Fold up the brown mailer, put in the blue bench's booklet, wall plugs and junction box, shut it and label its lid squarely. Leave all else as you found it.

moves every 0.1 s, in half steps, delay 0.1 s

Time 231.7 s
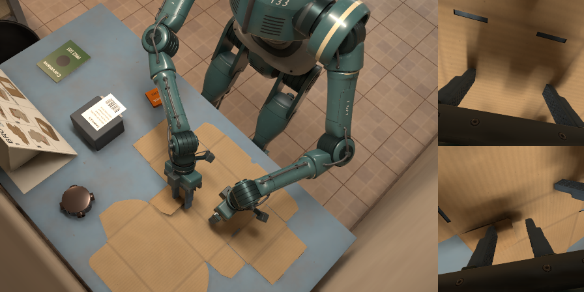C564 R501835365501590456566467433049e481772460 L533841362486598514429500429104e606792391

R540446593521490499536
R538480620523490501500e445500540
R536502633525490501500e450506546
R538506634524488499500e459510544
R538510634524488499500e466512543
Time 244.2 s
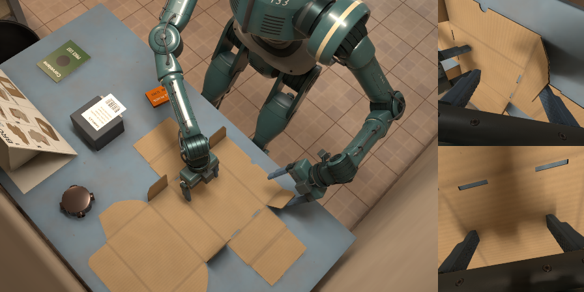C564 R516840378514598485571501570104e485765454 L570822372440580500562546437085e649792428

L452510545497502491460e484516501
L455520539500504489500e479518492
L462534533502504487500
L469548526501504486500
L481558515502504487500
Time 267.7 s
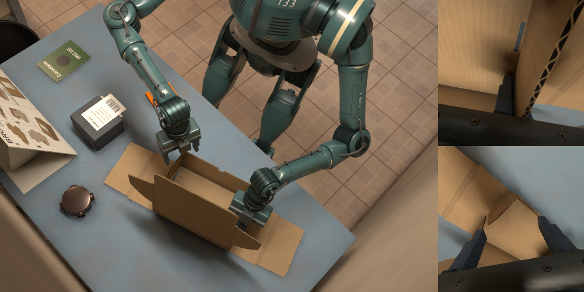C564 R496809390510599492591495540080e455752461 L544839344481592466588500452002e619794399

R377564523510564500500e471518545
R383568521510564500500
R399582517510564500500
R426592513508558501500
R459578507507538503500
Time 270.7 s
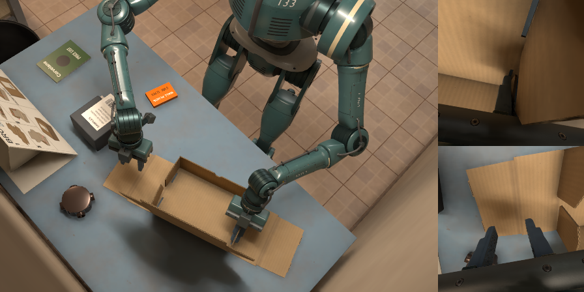C564 R466819383497599486593497463040e453754464 L540839338476585452589500455002e618795401

R564488428482510513500
R556506444487508509500e546498461
R545524459492504506500
R523550469
R504572475498500501468
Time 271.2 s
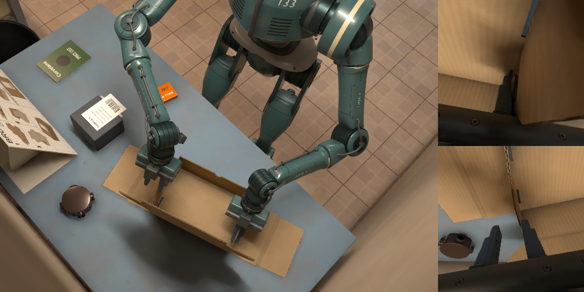C564 R482816367487595473590500456032e465753452 L540839338476585452589500455002e618795401

R496566481
R498544487
R497522492
L503526500498500501510
L503526500500500503506
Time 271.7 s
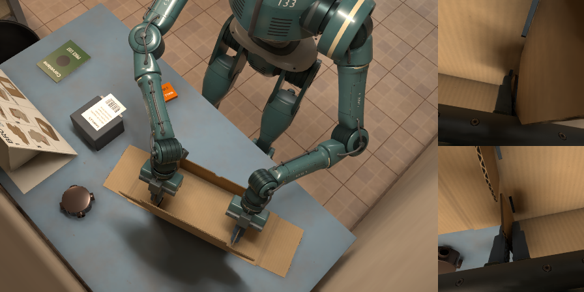C564 R483829363487595472590500456004e473760449 L540839338476585452589500455002e618795401

hold
L504522499497498502500
R493502500500502503500
R495506503490502507500
R497510507480502514500
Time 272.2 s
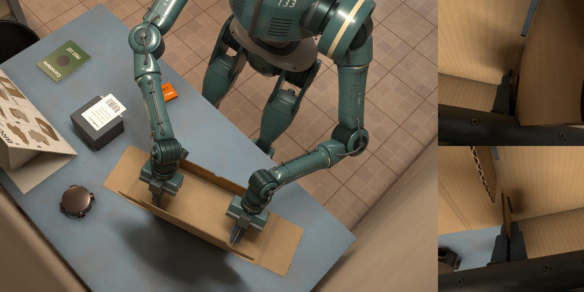C564 R483829363487595472590499456002e473760449 L540840338476585453589501455006e618795401

R497514510477500516500
R497516510479500515500e475506520 L504522502497500500493
R496516508487500509500
R495516503
hold
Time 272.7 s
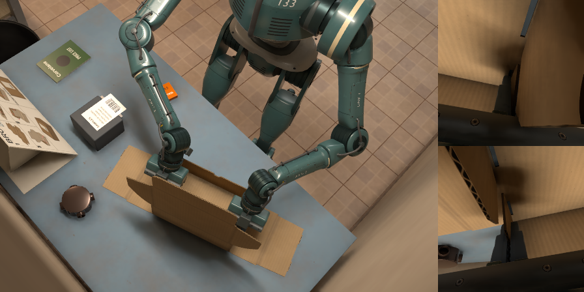C564 R484831364480587455590499457002e466762455 L540840338476585452589500455003e618795401

hold
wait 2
R497510500501502502528 L502526499
R499502498500500500500 L499528498
R499492498 L498530497
R500474500500500500500
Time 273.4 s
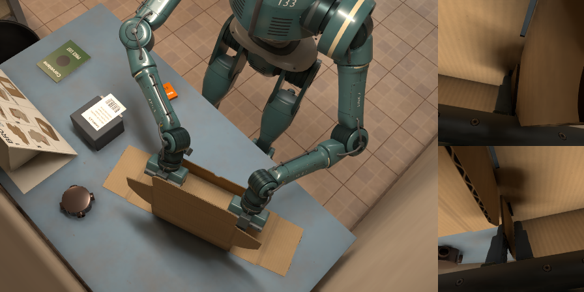C564 R484831364480587455590498457016e466762455 L540840338476585453589499455002e618795401

R497448507506498498500
R490428514513496494540
R475436527522494489540e466454514
R458462542528492485540e465464520
R438492558535488480532
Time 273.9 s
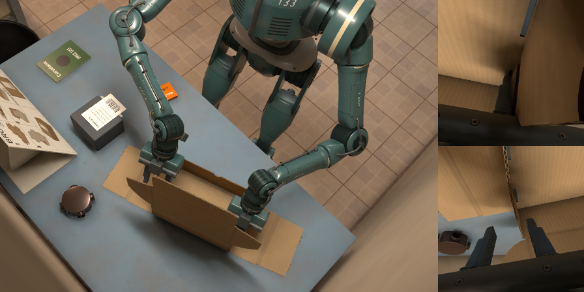C564 R482817369484591462591498459048e460754457 L540840338476585453589499455002e618795401

R422516570540486477500
R419542572539486480500
R422562567533488481500
R436582552522494487500
R451592534513498494500
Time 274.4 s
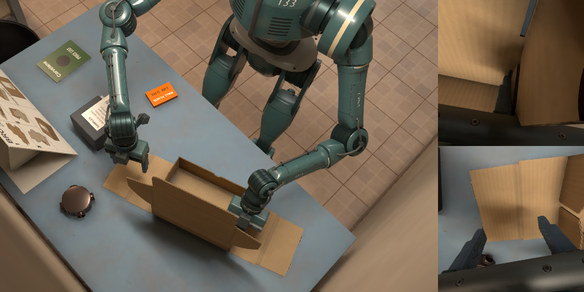C564 R461825388505600494595493469080e453755464 L540840338476585453589499454002e618795401

R474578516
R490554502
R498534497e510508493
R500526497
hold
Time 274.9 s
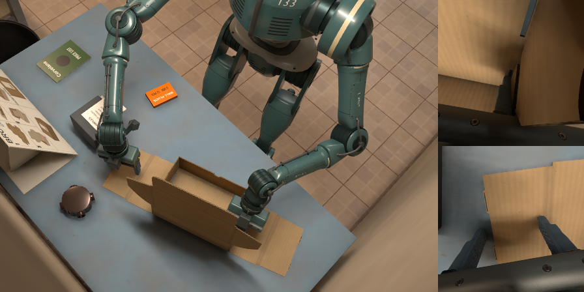C564 R456840391506600497595493469080e456763464 L540840338477585453589499455002e618795401

R500510497
hold
hold
R514510492
R525510487
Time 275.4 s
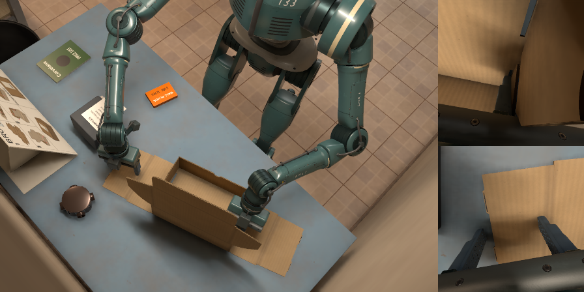C564 R456840391505600497595494469080e457763464 L540840338477585453589499455002e618795401

R527508486
R520504491
R511498495496498498500
R508492494492498499500
R508488494481500501500
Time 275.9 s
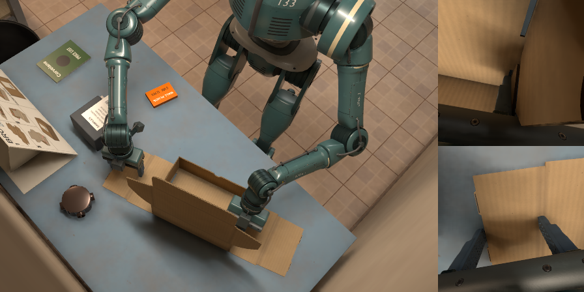C564 R459840390504600495595495469081e457763463 L540840338477585453589499455002e618795401

R507490493471502501500
R509488491462506498500
R509484491458512493500
R509476489458520485500
R511466485459526477500e472506564
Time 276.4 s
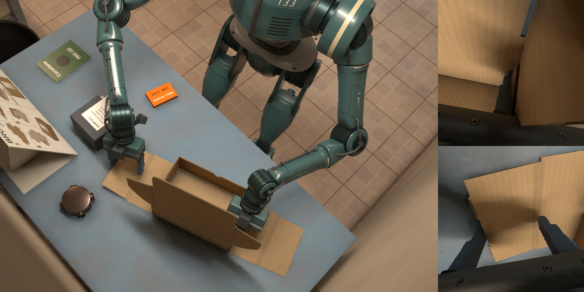C564 R459836389503594466593485466081e447763477 L540840338477585453589499455002e618795401

R516444484465520468500e474496557
R525418483474512462500e478486545
R542398476487504478500
R560386467498500497500
R581398458503500505500 L500530497
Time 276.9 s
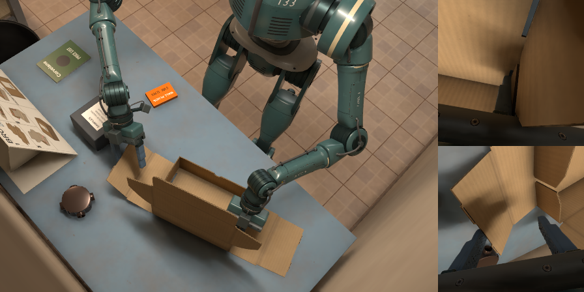C564 R465816386516582445582458461080e441760489 L540840338477585453589500455002e617795401

R592420450 L500530497497500502500
R603444445e530478425
R608464441e540484421
R606488442e550496421
R586506452500500500478e547504438
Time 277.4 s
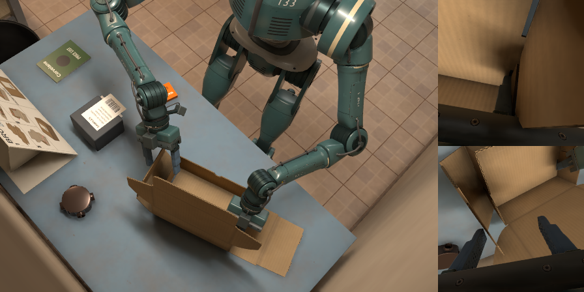C564 R491799374515583447582460460080e447753472 L540840338477585453589499455002e617795401

R502514486506498508500
R412514525513498518500
R366512543518498522500
R362510543518498522500e464474542
R363508542518498522500e469474539
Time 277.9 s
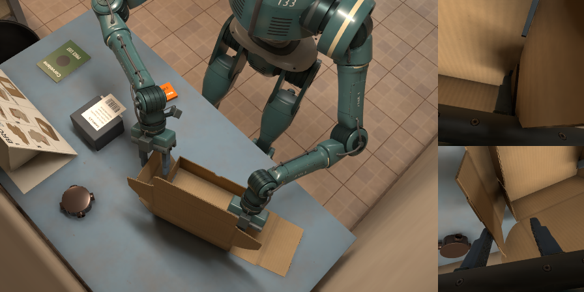C564 R479801376504589455587475458058e448751469 L540840338477585453589500455002e618795401

R362508543518500522500e473478538
R363510545521500522500e478480535
R371508542518498522500e482482527
R420506525512498514500
hold
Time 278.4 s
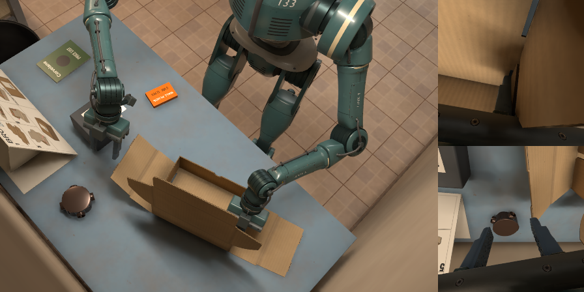C564 R444803388486594468590499457058e441745479 L540840338477585453589500455002e618795401

hold
R501502494
R499512496
R507562493
R522604487499502498500
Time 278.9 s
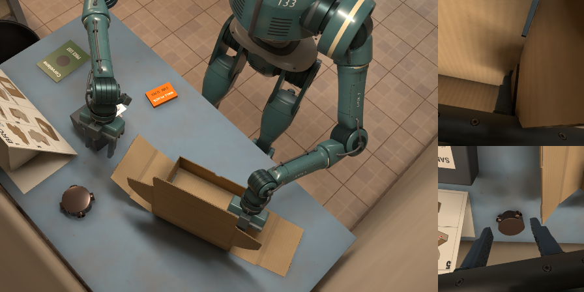C564 R443804388485594469590500457058e441745479 L540840338477585453589500455002e618795401

R566562466495502489500
R608490441487500475500e522510465
R638478428480498458500e524516468
R637508431475500447500e527544479
R618542442472500439500e526572499
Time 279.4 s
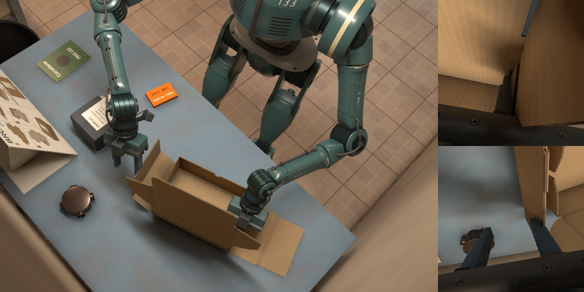C564 R466812377506591459587475458058e446753473 L540840338477585453589499455002e617795401

R585550455471500442500e525578512
R562538466481500462500e524554500
R551520472496500491500
R549510473506498513500
R546514475515498528500
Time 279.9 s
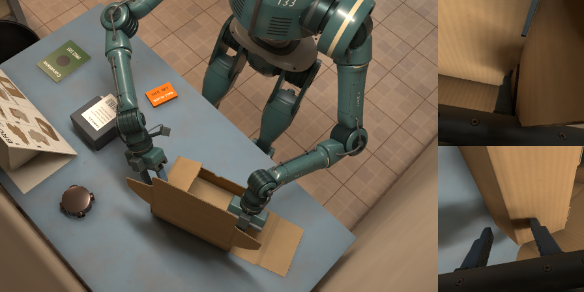C564 R484819368533577446574443464057e453766471 L540840338477585453589499455002e618795401

R527534483527498545500
R512552489534498555472
R503558493530498550500
R499558498522500541500
R492554503515500531500
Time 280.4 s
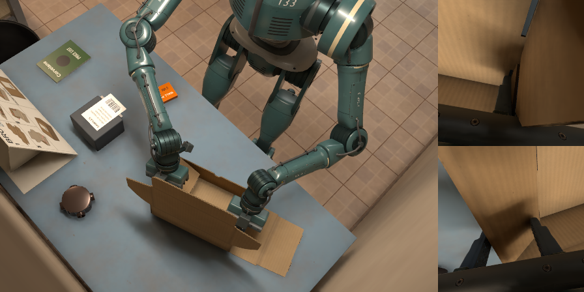C564 R491829365499594466589486457058e467761454 L540840338477585453589499455002e617795401

R483546504511500522500
R483538504
R483530504503500505460
R486514505501500502460
R488500504
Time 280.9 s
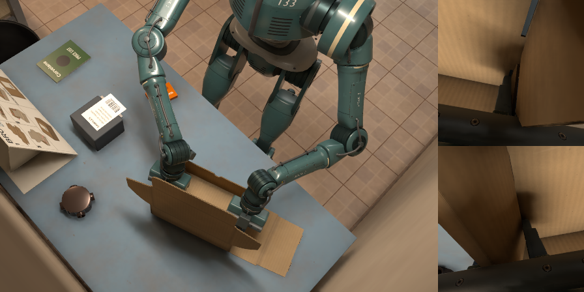C564 R488838366487595472590499457033e475763450 L540840338477585453589499455002e617795401

R485498503e488488501
R491496501503500505500
R500496497
hold
hold
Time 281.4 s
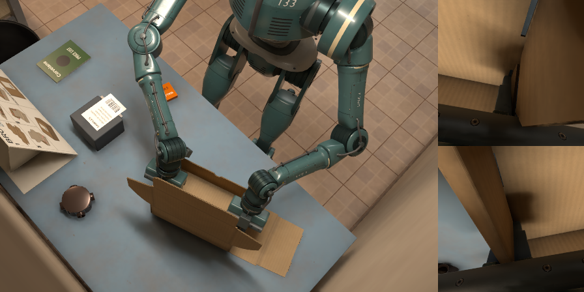C564 R486837367487595473590500456009e472762451 L540840338476585453589500455002e618795401

R498516497
R497528495500498500506
R497530495
R497534495
R496536498
R496536501 L498528501
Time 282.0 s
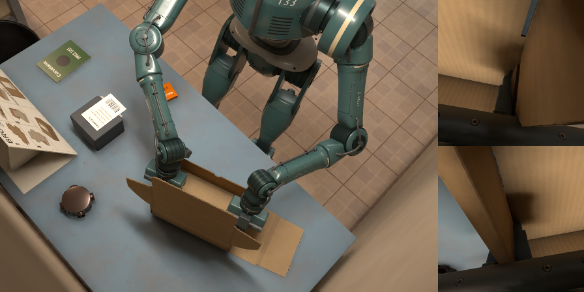C564 R486838367487595472590499457010e473763451 L540840338477585452589499455002e617795401

R495528518503506500500 L490522507498506504500
R493520539501512502500 L483514517498512504500
R490518563501518502500 L472512530498518504500
R488518574501520502500 L466512536498520504500
R490518580501524502500 L463512538498524504500
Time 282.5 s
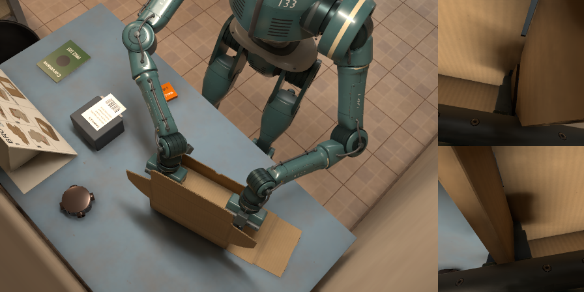C564 R485838373485595473587499450009e466763455 L538840340474585454586499449002e617795401

R491518582501524502500e457500540 L462512539499524506500
R490518580502524503500e463504541 L461512542499524506500
R491518575502522503500e469506539 L463512541499522506500
R493516566502520503500 L466512536499520506500
R493516556502516503500 L472510530499516506500
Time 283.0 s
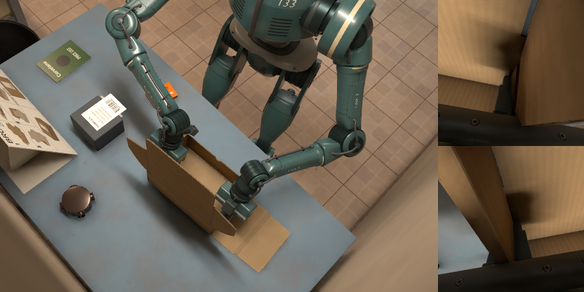C564 R484838393480595476575499434009e455762465 L528840349465585461574499432002e616796401

R493516535 L482510520499510506500
R494516516502504503500
hold
hold
R497524502 L498508501500500503540
R497528500 L499500498500500500540
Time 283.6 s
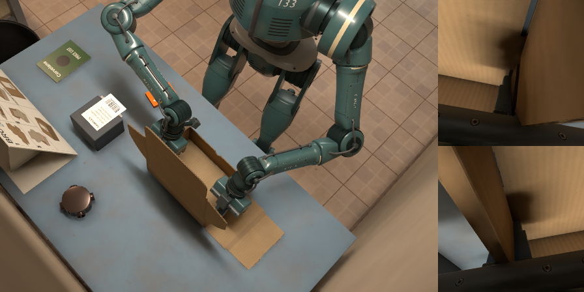C564 R484838399479595478570499429009e452763469 L525840353463585463569499427002e615796401

R499530498 L506480501500500500540
L509454506501500502540
L513422505508502494540
L517396503515504487540
L530388501518506485536e495452447
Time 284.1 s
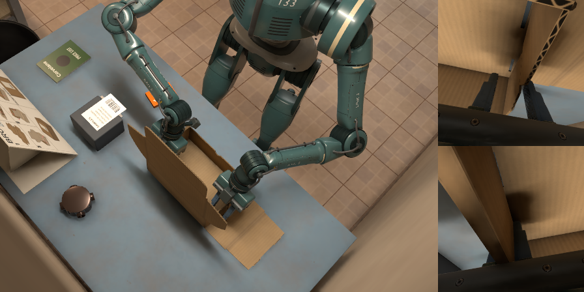C564 R484838399479595478570499429009e453763469 L527830355464587466568499427044e616793398

L548392498519508482500
L567416487519508482500
L578448472520506483500
L577510456520506483500
L566564441519506482500
